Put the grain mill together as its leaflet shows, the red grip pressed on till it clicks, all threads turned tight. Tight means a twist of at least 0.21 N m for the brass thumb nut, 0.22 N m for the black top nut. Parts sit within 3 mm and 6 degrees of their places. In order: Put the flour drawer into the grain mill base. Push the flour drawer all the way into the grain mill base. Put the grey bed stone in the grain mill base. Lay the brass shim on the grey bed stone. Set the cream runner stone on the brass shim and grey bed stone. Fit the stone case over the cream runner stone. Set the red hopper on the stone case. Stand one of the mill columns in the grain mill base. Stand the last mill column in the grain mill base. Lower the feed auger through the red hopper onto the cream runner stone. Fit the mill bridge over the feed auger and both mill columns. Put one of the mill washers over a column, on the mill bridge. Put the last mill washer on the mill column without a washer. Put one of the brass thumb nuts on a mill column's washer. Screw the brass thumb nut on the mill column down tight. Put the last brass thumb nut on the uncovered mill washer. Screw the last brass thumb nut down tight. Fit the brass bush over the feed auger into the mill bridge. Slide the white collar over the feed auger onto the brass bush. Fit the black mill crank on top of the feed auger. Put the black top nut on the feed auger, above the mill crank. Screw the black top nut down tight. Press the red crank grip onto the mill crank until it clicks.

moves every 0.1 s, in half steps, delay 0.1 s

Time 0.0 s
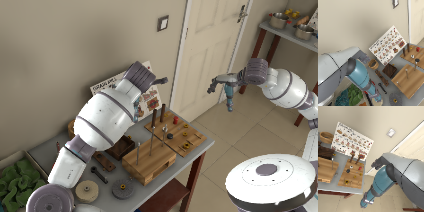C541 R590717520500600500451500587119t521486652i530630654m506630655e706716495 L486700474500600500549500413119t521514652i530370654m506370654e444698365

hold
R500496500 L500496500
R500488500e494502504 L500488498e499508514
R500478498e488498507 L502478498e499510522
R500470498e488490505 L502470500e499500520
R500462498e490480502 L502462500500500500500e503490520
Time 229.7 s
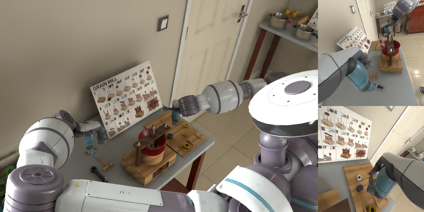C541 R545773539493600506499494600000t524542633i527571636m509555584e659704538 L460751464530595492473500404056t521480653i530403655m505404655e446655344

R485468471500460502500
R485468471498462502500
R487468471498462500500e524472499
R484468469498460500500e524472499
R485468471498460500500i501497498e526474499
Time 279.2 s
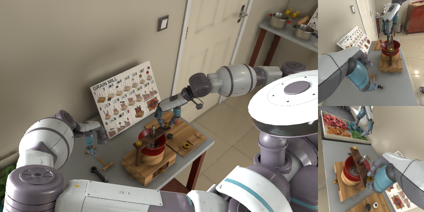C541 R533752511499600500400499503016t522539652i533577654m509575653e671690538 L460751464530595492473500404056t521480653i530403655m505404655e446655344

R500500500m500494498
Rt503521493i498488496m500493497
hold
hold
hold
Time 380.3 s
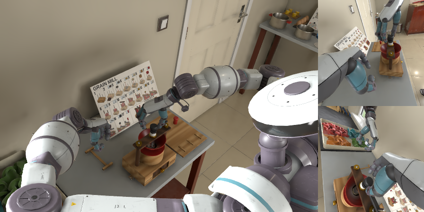C541 R514743495497600500400497502048t518521653i534590655m509590655e648699541 L465751470530595491473500404014t524466633i526417635m509446593e444672342

R473500473t503501500
R461500488t503504500e456500502
R460500506t501507500
R463500522t499511499
R476502537t495513499
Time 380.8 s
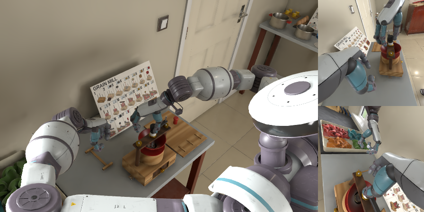C541 R507743490497600500400497502054t528516654i534590655m509590655e639700542 L465751470530595491473500404014t524466633i526417635m509446593e444672342

R490502551t491512498
R512502551t488506499
R532504543t486497500
R545506522t489490501
R546504500t494486502
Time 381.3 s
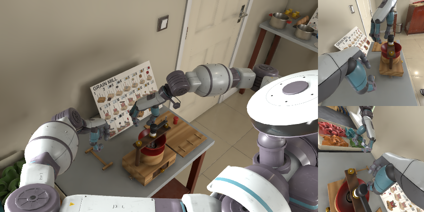C541 R508743500497600500400497503032t518538651i534590655m509590655e641699542 L464752470530595491473500404014t524466633i526417635m509446593e444672342

R535500478t499488502
R520498465t502493501e510494500
R502500462t506499501
R486500465t507502500
R471502473t506504500
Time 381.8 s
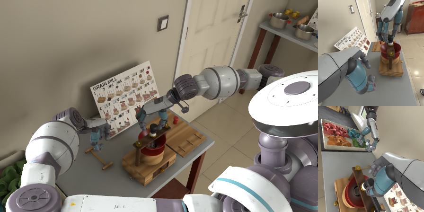C541 R514743493497600500400497502049t517521653i534590655m509590655e647698541 L465751470530595491473500404014t524466633i526417635m509446593e444672342

R461502486t505507500
R458500506t503509499
R461502524t499511499
R476500539t495511499
R492500548t491508499
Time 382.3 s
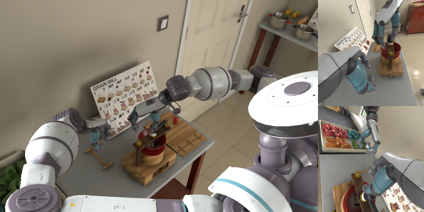C541 R505743492497600500400497502043t530527653i534590655m509590655e637700542 L465751469530595492473500404014t524466633i526417635m509446593e444672342

R514502547t489501499
R532504539t489494500e544488502
R543504518t492488502
R544502498t497485502
R533500478t500488502
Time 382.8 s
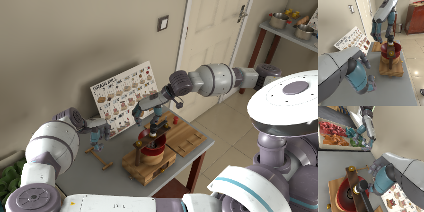C541 R510743500497600500400497502038t516532652i534590655m509590655e644698542 L465752470530595491473500404014t524466633i526417635m509446593e444672343

R523500469t503492501
R509500476t504497501
R502502492t504500500
Rt503503500
Rt503504500
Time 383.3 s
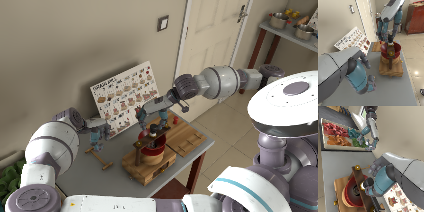C541 R515743495497600500400497502048t519522653i534590655m509590655e648699542 L465751470530595491473500404014t524466633i526417635m509446593e444672342

R500500498t503505500
R491500484
R483500471t502505499
R469500473
R459500486t502508499
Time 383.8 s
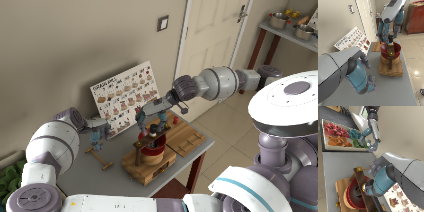C541 R513743491497600500400497502048t522521654i534590655m509590655e645699542 L465751470530595491473500404014t524466633i526417635m509446593e444672342

R458500506t500509499e462498502
R463500524t497510499
R478500539t494508499
R494502546t491504499
R514502545t490498500
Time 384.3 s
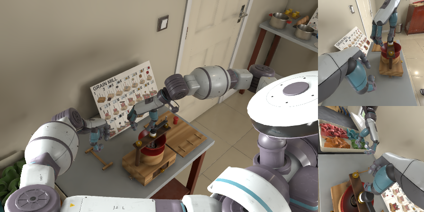C541 R504743494497600500400497503035t528535652i534590655m509590655e637700542 L464751470530595491473500404014t524466633i526417635m509446593e444672342

R532502535t491493501
R543504516t494489502
R544502496t498487502
R533500478t501489502
R520500467t503492501
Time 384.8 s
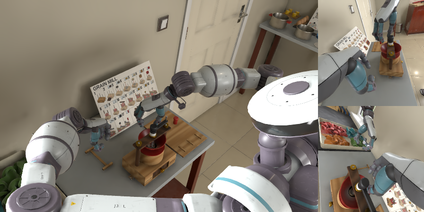C541 R513743499497600500400497502043t515527653i534590655m509590655e646699542 L465751470530595491473500404014t524466633i526417635m509446593e444672343

R502502462t504496500e488498501
R486500465t505499500
R471500473t504502500
R463502486t503505500
R460500504t502508500
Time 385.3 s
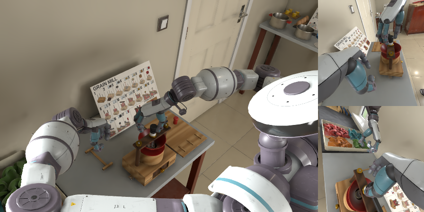C541 R511743490497600500400497502053t522516654i534590655m509590655e643699542 L465751470530595491473500404014t524466633i526417635m509446593e444672342

R463500524t500511499
R476500539t496512499
R492502548t491510499
R512502549t489507499
R530504541t486498500
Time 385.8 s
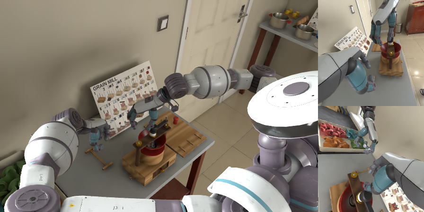C541 R504743496497600500400497503034t529536652i534590655m509590655e637700542 L464751469530595492473500404014t524466633i526417635m509446593e444672342

R543504522t489490501
R546504500t493486502
R537500478t498486501e530492499
R522500467t502491501
R500500462t503494501
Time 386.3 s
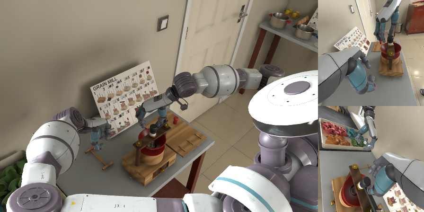C541 R514743497497600500400497502045t515525652i534590655m509590655e648698542 L465751470530595491473500404014t524466633i526417635m509446593e444672343

R484502465t505499501
R471500473t505502500
R463500488t506507500
R460500506t503509499
R463500524t500513499
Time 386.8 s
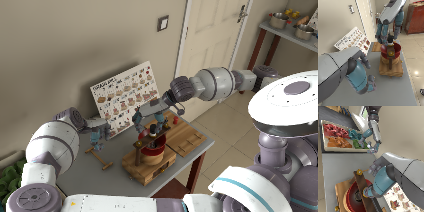C541 R509743490497600500400497502054t524516654i534590655m509590655e641700542 L465751470530595491473500404014t524466633i526417635m509446593e444672342

R474500539t496514499
R490500549t491513499
R510502550t489508499e530486503
R528502547t482505499
R541506528t484493500
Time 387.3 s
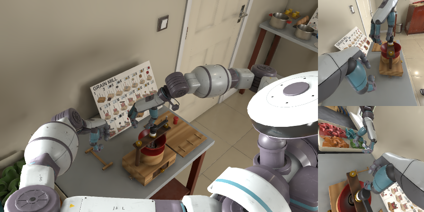C541 R505742497497600500400497503030t528540651i534590655m509590655e639699542 L464751469530595492473500404014t524466633i526417635m509446593e444672342

R546506504t489487501
R537502478t496486502
R522498467t500490502
R509500476t505495501
R502502492t507498501
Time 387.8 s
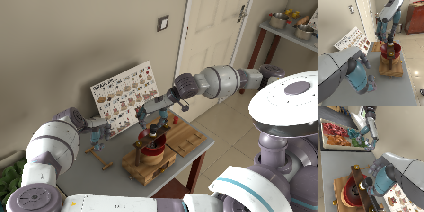C541 R515743495497600500400497502046t514524653i534590655m509590655e648699542 L465751470530595491473500404014t524466633i526417635m509446593e444672343

Rt507501500
Rt505502500
R502498500t503502500i500499500m500499500
R510498498500500496500t502507499i500497499m499497499
R518500497500498492500t501516498i499493499m499493498e510484504
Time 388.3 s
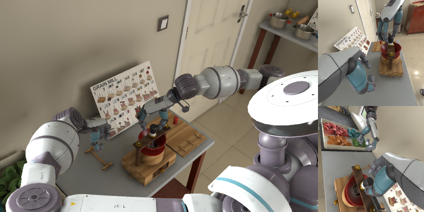C541 R515743495497600500400497502046t521523653i534590655m509590654e648699542 L465751470530595491473500404014t524466633i526417635m509446593e444672342

R516500499500472494500t501523495i499490498m499490497e512472503
R508500502500442498500t499497501i500502501m500503501e508474504
R500500504500426500500t499490502i501506501
R496500504500422500500t498487502i501506501m501507502
R496498502498420500500t500495500i500502500m501502500
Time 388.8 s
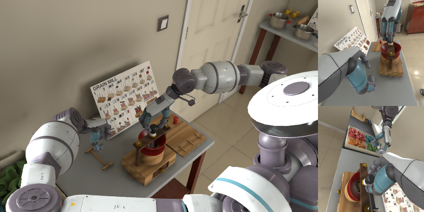C541 R518743495500600501408501462040t521528653i534588654m509589654e649694542 L465751470530595491473500404014t524466633i526417635m509446593e444672342

R496500502498418498500t501500500
R498500502498426498500t500502500m500499500
R498502500498456500500
R498504500t500501500
R500502500500498498500
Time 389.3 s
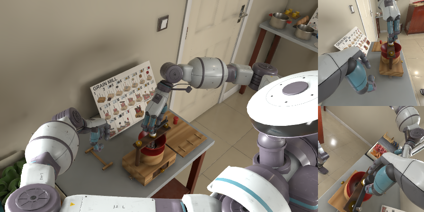C541 R517743495500600500442500419042t521526653i533589654m509589655e639697542 L465752470530595491473500404014t524466633i526417635m509446593e444672342

hold
hold
hold
Rt500503500i500498500m500497500
Rt500507500i500495500m500494500
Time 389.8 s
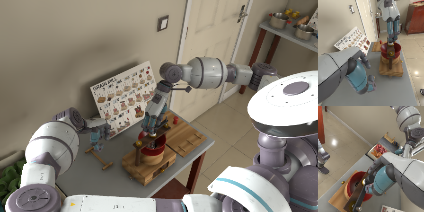C541 R517743495500600500442501419042t521527653i533589654m509589655e639697542 L465751470530595491473500404014t524466633i526417635m509446593e444672342

Rt500509500i500492500m500491500
Rt500511500i500490500m500490500
Rt500504500i500496501m500500499
Rt500503498i500499499m500497498
Rt501511496i499496498m499494497
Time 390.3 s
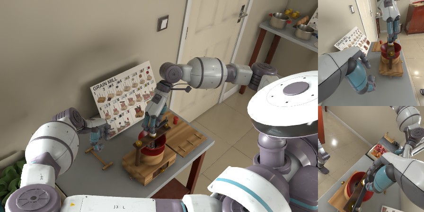C541 R517743495500600500442501419028t521534654i534583656m509583655e638697542 L465751470530595491473500404014t524466633i526417635m509446593e444672342

Rt502515495i499493497m499491497
R500500500500508500500t501512497i499494498m500493498e506492500
R502500500500532500500m500493498e528486501
R502500500502554500500i499494499
R502500500500566502500t502512497i499493499
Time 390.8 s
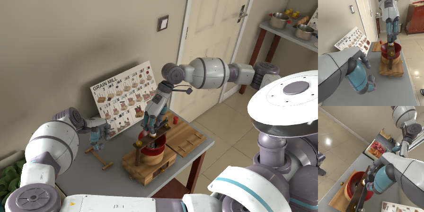C541 R517744495501600500430501428025t520536652i534582654m509581654e641696542 L465751470530595491473500404014t524466633i526417635m509446593e444672342

R502498500500568502500t504514496i499493498m500492497
R502500498500568502500t505516496i498492498m499491497
R500500500500562502500t506516496i498492498
R500498500500546502500t507516496e510492500
R500498502502532500500t508516496
